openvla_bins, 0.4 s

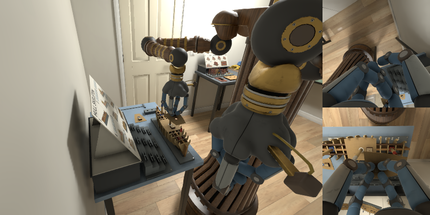R 66 21 825, -4 87 49, -38 44 -81, 17, tips 0 -18 177, 19 -1 178, 0 19 177, -21 -1 178. L 150 154 328, -3 87 49, -73 31 -61, 5, tips 0 17 168, -25 0 113, -1 -7 177, 15 0 151. Base. Camera 645, 4 -87 -49

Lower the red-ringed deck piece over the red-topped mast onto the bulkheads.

147 159 127 128 129 129 3 128 128 128 128 128 128 128 128 128 128 128 128 128 128 128 128 128 128 8 128 128 129 128 128 128 128 128 128 128 128 128 128 128 128
